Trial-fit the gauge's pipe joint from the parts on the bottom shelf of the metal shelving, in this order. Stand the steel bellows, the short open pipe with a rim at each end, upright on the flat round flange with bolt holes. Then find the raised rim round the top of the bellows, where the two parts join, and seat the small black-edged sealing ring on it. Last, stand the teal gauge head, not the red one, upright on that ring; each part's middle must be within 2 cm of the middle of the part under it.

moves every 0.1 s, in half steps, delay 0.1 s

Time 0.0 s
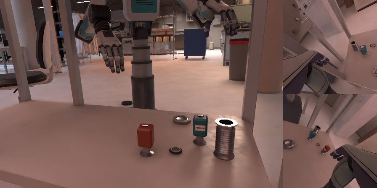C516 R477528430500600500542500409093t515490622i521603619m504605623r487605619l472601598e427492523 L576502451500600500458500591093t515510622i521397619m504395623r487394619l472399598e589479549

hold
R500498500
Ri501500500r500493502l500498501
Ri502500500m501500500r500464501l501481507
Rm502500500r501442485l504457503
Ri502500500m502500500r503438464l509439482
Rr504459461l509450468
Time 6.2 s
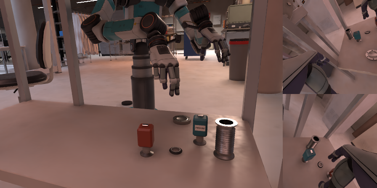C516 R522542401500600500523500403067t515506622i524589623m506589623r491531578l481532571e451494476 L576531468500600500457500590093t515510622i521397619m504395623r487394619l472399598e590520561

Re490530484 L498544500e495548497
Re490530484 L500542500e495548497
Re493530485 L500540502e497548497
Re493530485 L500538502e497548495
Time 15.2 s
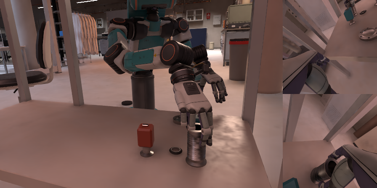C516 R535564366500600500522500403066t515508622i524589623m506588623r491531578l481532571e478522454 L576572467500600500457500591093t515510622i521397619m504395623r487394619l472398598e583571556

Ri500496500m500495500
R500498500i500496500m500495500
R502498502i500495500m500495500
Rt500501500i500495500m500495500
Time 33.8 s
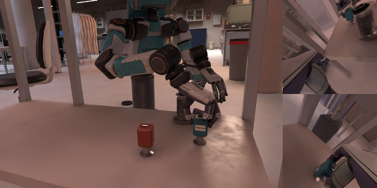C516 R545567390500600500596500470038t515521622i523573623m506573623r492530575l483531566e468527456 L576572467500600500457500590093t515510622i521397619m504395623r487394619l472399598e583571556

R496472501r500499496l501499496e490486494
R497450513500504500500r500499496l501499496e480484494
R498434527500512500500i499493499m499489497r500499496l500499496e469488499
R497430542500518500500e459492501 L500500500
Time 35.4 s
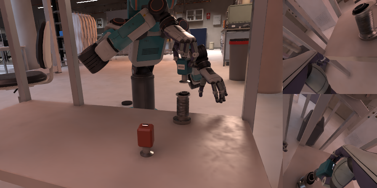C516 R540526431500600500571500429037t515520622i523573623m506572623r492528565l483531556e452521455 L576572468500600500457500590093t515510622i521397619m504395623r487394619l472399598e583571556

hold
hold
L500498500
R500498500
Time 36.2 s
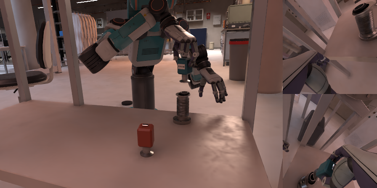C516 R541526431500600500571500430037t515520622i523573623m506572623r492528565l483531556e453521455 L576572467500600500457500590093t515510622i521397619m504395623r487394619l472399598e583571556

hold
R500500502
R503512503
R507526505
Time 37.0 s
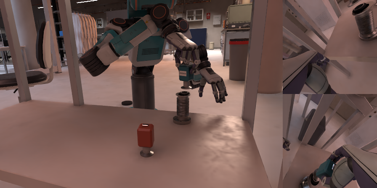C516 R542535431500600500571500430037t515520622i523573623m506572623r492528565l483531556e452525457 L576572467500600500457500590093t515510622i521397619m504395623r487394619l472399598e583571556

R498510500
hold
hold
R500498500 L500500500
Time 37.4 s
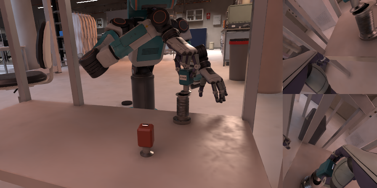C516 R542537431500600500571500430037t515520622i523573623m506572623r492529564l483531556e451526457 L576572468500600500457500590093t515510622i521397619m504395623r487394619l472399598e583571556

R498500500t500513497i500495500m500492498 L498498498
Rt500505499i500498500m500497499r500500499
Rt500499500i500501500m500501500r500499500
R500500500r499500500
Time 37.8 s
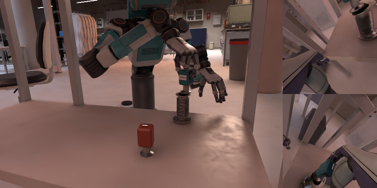C516 R542537431500600500571500430038t515520622i524573623m506573623r492529564l483531556e451526457 L576572467500600500458500591093t515510622i521397619m504395623r487394619l472398598e583571555

Rt500499500i500501500m500501500r500501500
Ri500501500m500501500r500501500
Rt500497500i500503500m500503500 L502500502
Rt500493500i500507500m500508500r500500503l500499503
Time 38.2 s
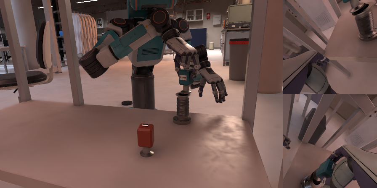C516 R542537431500600500571500430042t515518622i524575623m506575623r492529565l483531556e451526457 L576572467500600500458500591093t515510622i521397619m504395623r487394619l472399598e583571556

Rt500491500i500510500m500510500l499500509
Rt500492500i500510500m500510500r499501509l499500507
Ri500506500l500500507
Rl500502507
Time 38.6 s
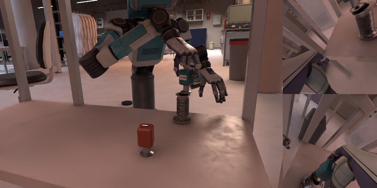C516 R542537431500600500571500430061t515509622i524585623m506585623r492529571l482530563e451526457 L576572467500600500457500591093t515510622i521397619m504395623r487394619l472398598e583571556

R500494502i500501500r500501503
R500474502r500501503
R498454502l500501502e507472486 L500498500
R492436510r500501502l500501502 L500498500
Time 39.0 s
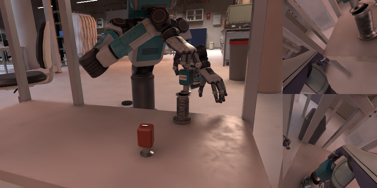C516 R542533431500600500571500430064t515508622i524587623m506587623r492531576l482532569e452523456 L576572468500600500458500591093t515510622i521397619m504395623r487394619l472399598e583571556

R480430523
R464442543
R449458558
R444470563e453480508
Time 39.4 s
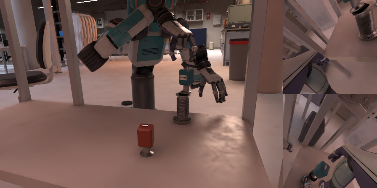C516 R536520438501600500571500430064t515508622i524587623m506587623r492531578l482533570e448518455 L576572467500600500457500590093t515510622i521397619m504395623r487394619l472398598e583571556

R446480561e442466508
R453488549e449470509
R467494536
R482496520
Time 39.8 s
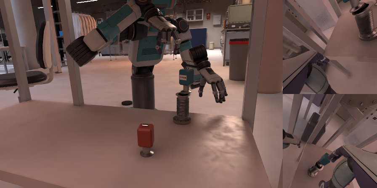C516 R525516450500600500571499430064t515508622i524587623m506587623r492531578l482533570e438512457 L576572468500600500457500590093t515510622i521397619m504395623r487394619l472399598e583571556

hold
hold
hold
R500500500 L500498500
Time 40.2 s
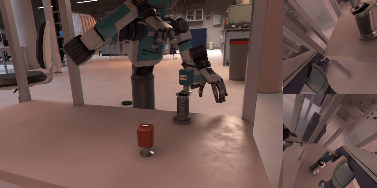C516 R524516452500600500571500430064t515508622i524587623m506587623r492531578l482533570e438512457 L576572468500600500457500590093t515510622i521397619m504395623r487394619l472398598e583571556

R498500500
hold
hold
L500500500
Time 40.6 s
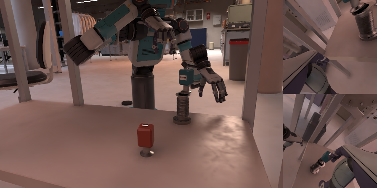C516 R524516452500600500571500430064t515508622i524587623m506587623r492531578l482533570e437512457 L576572468500600500458500591093t515510622i521397619m504395623r487394619l472398598e583571556

hold
hold
hold
hold
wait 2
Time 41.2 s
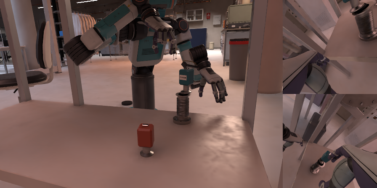C516 R524516452500600500571500430064t515508622i524587623m506587623r492531578l482533570e437512457 L576572467500600500458500591093t515510622i521397619m504395623r487394619l472398598e583571555

hold
hold
R500498502 L500498502
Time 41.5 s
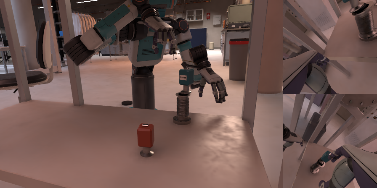C516 R523516452500600500571500429064t515508622i524587623m506587623r492531578l482533570e437512457 L576572467500600500458500591093t515510622i521397619m504395623r487394619l472399598e583571555

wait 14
R500498500
L500498500
L500498500
done
